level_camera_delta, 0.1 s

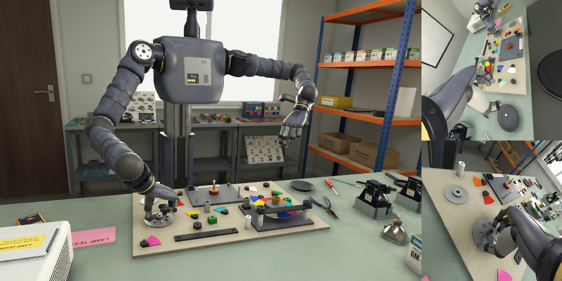R -137 427 716, 0 100 1, 68 -1 73, 13, tips 17 27 106, 17 67 108, 6 44 74, -10 40 66, -21 39 60. L 316 256 1017, 0 100 0, 67 0 75, 47, tips 15 -16 124, 23 -78 125, 6 -78 125, -10 -41 66, -21 -39 60. Base. Camera 444, 1 24 97, 100 -3 0

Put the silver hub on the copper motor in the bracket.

R500508500500499500501t500500500i499500500m500500500r500500501l501500500 L500500500500500500499i500500500m500499500r500500500l500500500 B500500500
